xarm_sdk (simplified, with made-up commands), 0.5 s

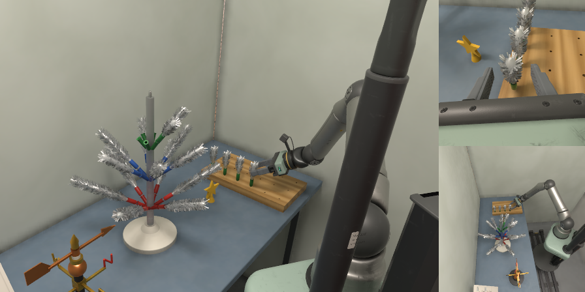R 661 -76 83, 54 67 -50, 78 -63 0, 58. Base. Camera -441 520 787, 83 -33 -45, -33 -94 8
arm.set_servo_cartesian([661.3, -75.5, 82.6, 179.6, -60.0, 51.5])
arm.set_gripper_position(451)
base.move(0.0, 0.0, 0.0)

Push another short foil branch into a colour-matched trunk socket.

arm.set_servo_cartesian([678.1, -54.2, 67.7, 179.4, -59.9, 51.5])
